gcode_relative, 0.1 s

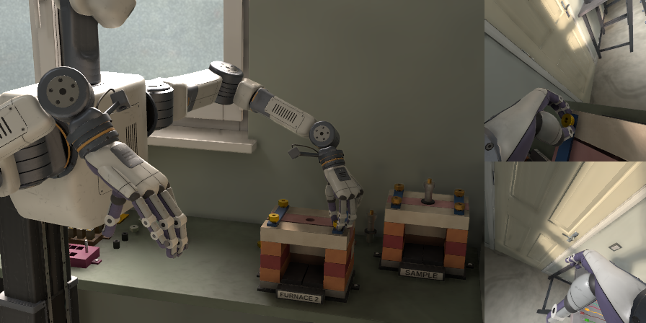R 420 -381 491, 0 0 -100, 100 0 0, 96, tips 15 -12 123, 21 106 124, 4 106 125, -13 107 122, -28 104 102. L 458 469 206, 0 0 -100, -77 64 1, 19, tips 15 -29 124, 24 -64 126, 6 -64 125, -10 -42 56, -22 -42 51. Base. Camera 929 -1181 896, -39 87 -30, 91 41 0

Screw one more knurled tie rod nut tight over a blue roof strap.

T2 G91 G1 X0.0 Y0.0 Z0.0 A0.1 B0.1 C-10.6 S4.3
